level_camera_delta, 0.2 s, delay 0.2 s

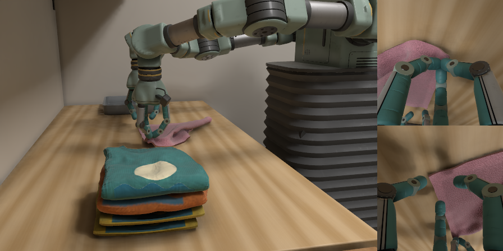R -151 248 1117, 2 100 -9, 85 -7 -52, 45, tips 0 -31 146, 27 15 146, -26 16 146. L -101 250 909, -2 99 10, -51 8 -86, 1, tips 0 8 143, 7 -2 143, -9 -3 143. Base. Camera 289, 0 24 97, 100 0 0

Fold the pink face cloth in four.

R500518493502500501493t500504499i495497498m505497498 L500500500500500500515t500483488i477512481m525513480 B500500500
